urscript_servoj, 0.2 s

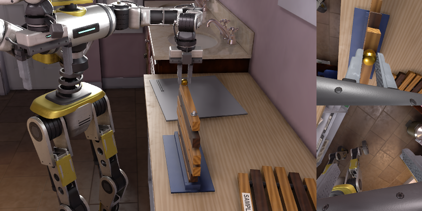R joints -7 123 28 112 -52 94 -147, 336 -322 437, 0 0 -100, 0 -100 0, 110. L joints 85 51 -77 115 -89 99 -165, 393 194 272, 0 0 -100, 76 65 0, 22. Torso joints 473. Base. Camera 1054 -799 778, -55 70 -46, 78 62 1
servoj([-0.1196, 2.1482, 0.4951, 1.9467, -0.9113, 1.6411, -2.5590]) # right
rq_move(0) # right
servoj([1.4858, 0.8918, -1.3486, 2.0152, -1.5478, 1.7342, -2.8868]) # left
rq_move(204) # left
set_torso([0.473])
set_base([0.000, 0.000, 0.0000])

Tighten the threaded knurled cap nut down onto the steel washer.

servoj([1.4871, 0.8881, -1.3495, 2.0172, -1.5526, 1.7391, -2.9137]) # left
rq_move(255) # left
